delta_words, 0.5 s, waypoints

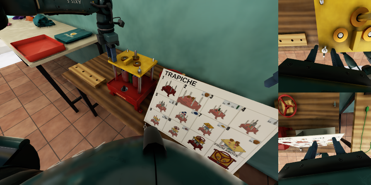R 374 181 187, 11 97 22, 90 0 -44, 50. L -139 267 485, -2 100 1, 60 2 -80, 42. Base. Head 6 48. Camera 532, 0 74 67, 100 0 0

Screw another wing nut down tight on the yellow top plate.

R right 0 L right 0 ccw 1 close 35 B500500500 E501500
